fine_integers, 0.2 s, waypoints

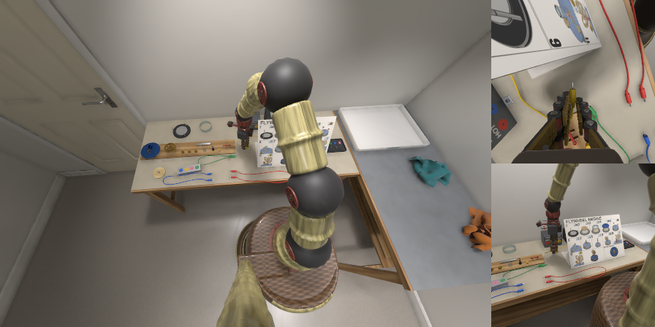R 587 148 90, 0 0 -100, -92 39 0, 10. Base. Camera 43 189 926, 45 -4 -89, -8 -100 0
58675,14805,8966,-17357,26182,49,982,0,0,0

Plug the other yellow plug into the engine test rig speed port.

62062,14614,8690,-22195,22162,-35,33,0,3,0
